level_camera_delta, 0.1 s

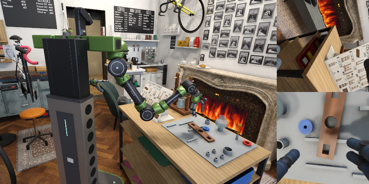R 458 495 1073, 21 98 -5, -82 15 -56, 74, tips 0 -46 145, 12 45 147, -12 45 146. L -350 474 1646, 87 40 30, 48 -84 -26, 126, tips 0 75 145, 12 -74 147, -12 -74 147. Base. Camera 657, 1 31 95, 100 -2 0

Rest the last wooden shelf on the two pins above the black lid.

R511527480508514516501t500500500i500500500m500501500 L500500500500500500500 B500500500
